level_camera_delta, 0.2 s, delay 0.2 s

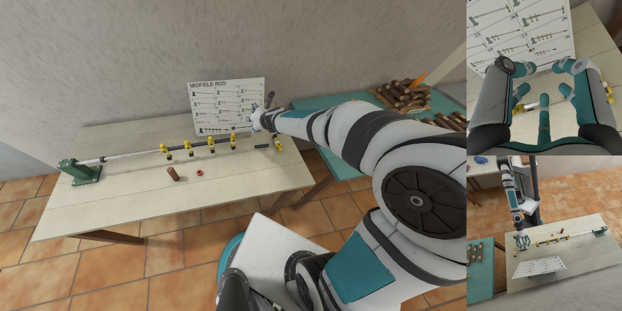R 110 528 559, -14 66 74, 35 73 -58, 52, tips 0 -34 147, 32 -10 146, 20 28 147, -20 28 147, -32 -10 147. Base. Camera 1563, 0 84 55, 100 0 0

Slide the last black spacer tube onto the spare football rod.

R496513509491437495501t500500500i499500500m500501500r500500500l500500500 B500500500
